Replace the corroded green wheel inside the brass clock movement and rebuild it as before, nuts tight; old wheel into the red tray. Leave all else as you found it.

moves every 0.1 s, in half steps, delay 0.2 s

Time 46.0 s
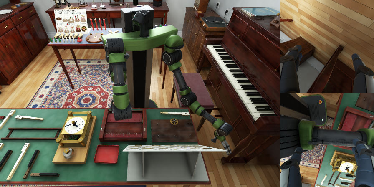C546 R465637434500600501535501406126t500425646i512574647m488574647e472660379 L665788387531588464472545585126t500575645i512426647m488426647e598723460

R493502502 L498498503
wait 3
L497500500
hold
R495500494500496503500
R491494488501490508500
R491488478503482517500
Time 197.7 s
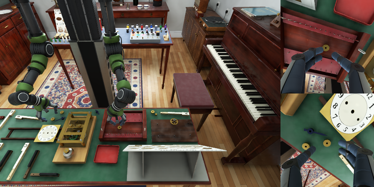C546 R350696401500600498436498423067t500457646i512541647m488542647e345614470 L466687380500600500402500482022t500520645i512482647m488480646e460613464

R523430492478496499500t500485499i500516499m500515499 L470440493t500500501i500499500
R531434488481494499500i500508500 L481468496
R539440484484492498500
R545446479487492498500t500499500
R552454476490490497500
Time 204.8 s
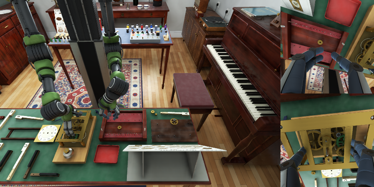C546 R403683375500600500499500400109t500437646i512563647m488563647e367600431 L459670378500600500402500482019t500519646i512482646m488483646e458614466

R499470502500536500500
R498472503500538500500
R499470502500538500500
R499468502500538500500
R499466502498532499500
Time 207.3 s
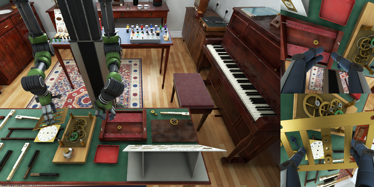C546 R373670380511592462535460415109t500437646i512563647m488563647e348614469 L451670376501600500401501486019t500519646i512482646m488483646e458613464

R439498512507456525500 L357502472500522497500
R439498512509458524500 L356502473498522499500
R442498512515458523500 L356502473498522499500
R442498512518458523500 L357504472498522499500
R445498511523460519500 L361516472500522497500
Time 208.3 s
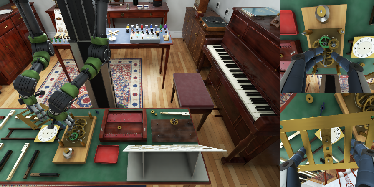C546 R349670383501598482585489449109t500437646i512563647m488563647e347614470 L397674363506600499401506515019t500519646i512482646m488483646e443606441

R488512503520488503500 L497516500
R495510504512494501500
hold
hold
hold
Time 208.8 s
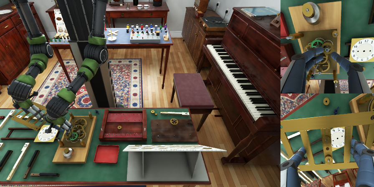C546 R344672384500600499592500461109t500437646i512563647m488563647e348613464 L393681363505600499402505517019t500519646i512482646m488483646e440605438

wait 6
L502500504
hold
R503498502
L503500502
hold
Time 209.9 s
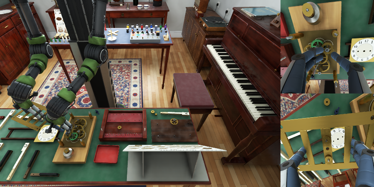C546 R344673384500600500592500461109t500437646i512563647m488563647e348613463 L394681363505600499402505517019t500519646i512482646m488483646e440605438

R502498501
hold
L502510501
L500524500
L498532499
L498532499
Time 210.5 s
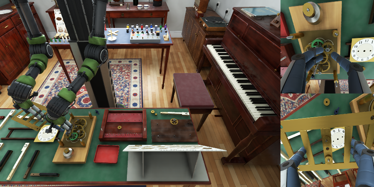C546 R344673384500600500592500461109t500437646i512563647m488563647e348613463 L394681363505600499402505517019t500519646i512482646m488483646e441605438

L500526500t500494499i500505500m500504500
L500522500
L500516503t500494499m500504500
L500510503t500495500i500505500m500504500
Lt500496500i500505500m500504500
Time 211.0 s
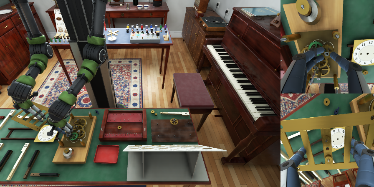C546 R344673384500600500592500461109t500437646i512563647m488563647e348613463 L394687363505600499402505517012t500515645i512485647m488485646e440604436

Lt500501500i500505500m500504500
Lt500502500i500505500m500504500
Li500505500m500505500
Li500499500m500505500
Lt500499500i500501500m500500499
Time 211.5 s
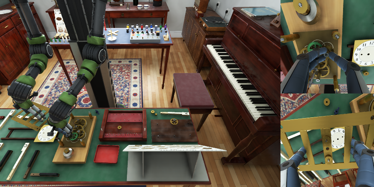C546 R344673384500600500592500461109t500437646i512563647m488563647e348613463 L393688363505600499402505517005t500513645i512491647m488490646e439603436

Lt500495498i500503498m500501498
Lt500496499m500501499
L502500501
L502484501m500503499
L502464501
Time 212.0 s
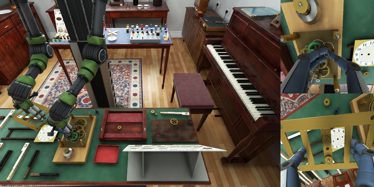C546 R344673384500600500592500461109t500437646i512563647m488563647e348613463 L393688363505600499402505517002t500512645i512493646m488492646e439603436

L502448501t500497499
L500440503
L500440503i500503499
L500446503t500496498i500504499
L502458501
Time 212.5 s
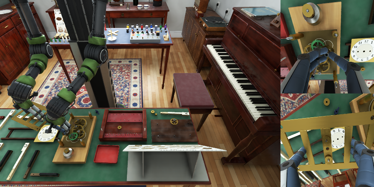C546 R344673384500600500592500461109t500437646i512563647m488563647e348613463 L393680363505600499402505517002t500512645i512493646m488492646e440605438

L502466501m500503499
L502456501
L504440505500502500500t500496499
L516428522500510500500
L532428544500522500500
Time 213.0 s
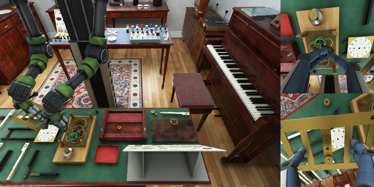C546 R344673384500600500592500461109t500437646i512563647m488563647e348613463 L394671363505600499402505517001t500511645i512493647m488493646e441606440

L547448567500534500500
L558472577500540500500
L554496572501536498500
L543510556501530498500
L527514537
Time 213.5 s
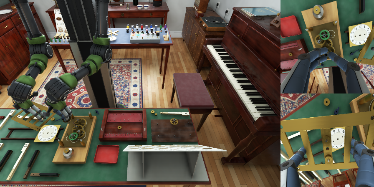C546 R344673384500600500592500461109t500437646i512563647m488563647e348613463 L401660372504600497406505534001t500511645i512493647m488493646e445609447

L515512521500510500500
L507506510500504500500
hold
hold
hold
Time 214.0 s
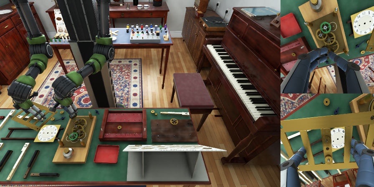C546 R344673384500600500592500461109t500437646i512563647m488563647e348613463 L405662378504600497410505544001t500511645i512493647m488493646e448611453

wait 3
L491504486
L483508473
L483510473
L490510483
L498510496
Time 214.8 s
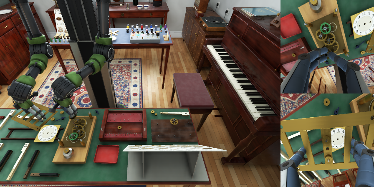C546 R344673384500600500592500461109t500437646i512563647m488563647e348613463 L404662377505600497410505544001t500511645i512493647m488493646e447610452

hold
L500506503
L500506503
L500510503
L502516501
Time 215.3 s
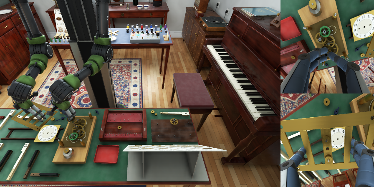C546 R344673384500600500592500461109t500437646i512563647m488563647e348613463 L403664374505600497410505544001t500511645i512493647m488493646e446610449

hold
hold
L500504503
hold
hold
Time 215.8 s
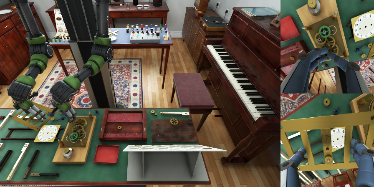C546 R344673384500600500592500461109t500437646i512563647m488563647e348613463 L403666374505600497410505544001t500511645i512493647m488493646e446610449

hold
L500512503
L501522506
L501534506
L501538506
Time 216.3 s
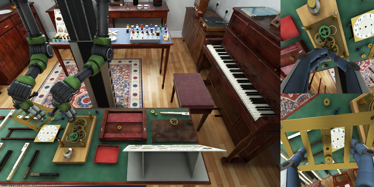C546 R344673384500600500592500461109t500437646i512563647m488563647e348613463 L403666374505600497410505544001t500511645i512493647m488493646e446610449

L499540504
L500538503
L500528503
hold
L500508503t500499499i500501499m500499500
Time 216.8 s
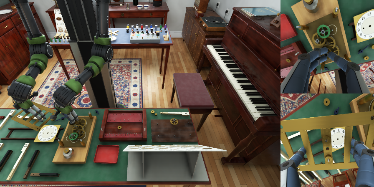C546 R344673384500600500592500461109t500437646i512563647m488563647e348613463 L403673375505600497410505544001t500511645i512493647m488493646e446610449

Lt500503500i500495500m500494501
Lt500507501i500491500m500491501
Lt500507501i500491500m500491501
Li500492500
Li500496500
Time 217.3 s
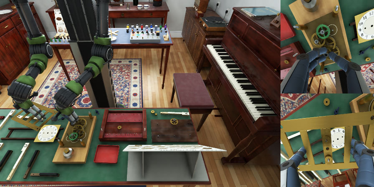C546 R344673384500600500592500461109t500437646i512563647m488563647e348613463 L402675375505600497410505544005t500512645i512491647m488490646e446610449

Li500499500m500499500
L502500501
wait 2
L502484501
L502470501
L500462503
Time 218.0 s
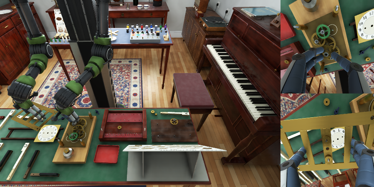C546 R344673384500600500592500461109t500437646i512563647m488563647e348613463 L403675375505600497410505544018t500519646i512483647m488483647e446610449

L502466501500502500500
L502478491500508500500
L499490477500516500500
L500502460500526500500
L500510450500532500500
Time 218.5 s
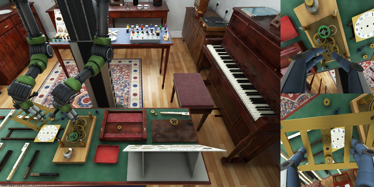C546 R344673384500600500592500461109t500437646i512563647m488563647e348613463 L403669374504600497411505546018t500519646i512483647m488483647e446610449

L500530443500536500500
L500550446500534500500
L500560463500526500500
L500560480500516500500
L500544493
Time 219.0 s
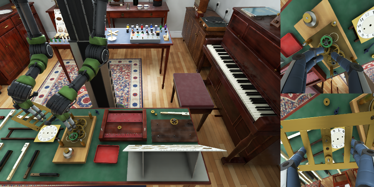C546 R344673384500600500592500461109t500437646i512563647m488563647e348613463 L402674364504600497423505564018t500519646i512483647m488483647e442604437

L501528498
hold
hold
hold
hold
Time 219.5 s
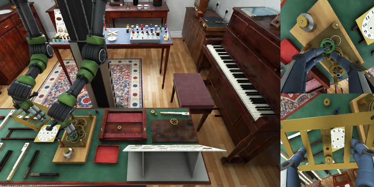C546 R344673384500600500592500461109t500437646i512563647m488563647e348613463 L402681362504600497427505568018t500519646i512483647m488483647e440601431

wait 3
L499514502
L496526499
L496530499
L497526500
L500520500
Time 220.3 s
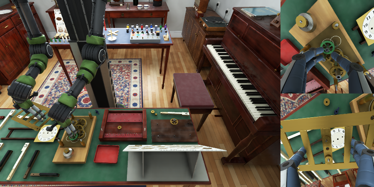C546 R344673384500600500592500461109t500437646i512563647m488563647e348613463 L402683362504600496427505568018t500519646i512483647m488483647e440600430

L500518500t500495500i500504500m500505500
L502518501t500494500i500505500
L500518503i500505500m500506500
L500514503t500494500i500505500m500506500
Lt500494500i500505500m500506500
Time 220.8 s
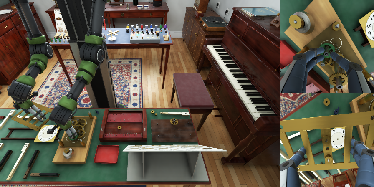C546 R344673384500600500592500461109t500437646i512563647m488563647e348613463 L402687361504600497427505568013t500515646i512485647m488486647e439599427

Lt500494500i500505500m500506500
L502502501t500500499i500506500m500506500
Lt500498499i500503500m500503499
Lt500494497i500503498m500504497
Lt500492498m500504498
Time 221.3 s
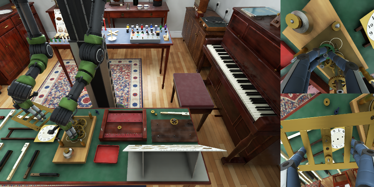C546 R344673384500600500592500461109t500437646i512563647m488563647e348613463 L401689361504600496427505568002t500510646i512491647m488491648e439598426

Lm500504498
hold
hold
L502482501
L502464501
L502446501
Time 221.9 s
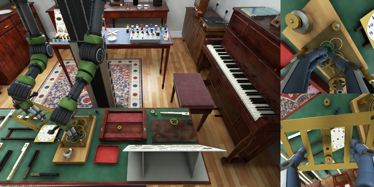C546 R344673384500600500592500461109t500437646i512563647m488563647e348613463 L401689362504600497427505568001t500509646i512492646m488492647e439598426

L502440501
L502440501
L502446501
L503458502
L503466502
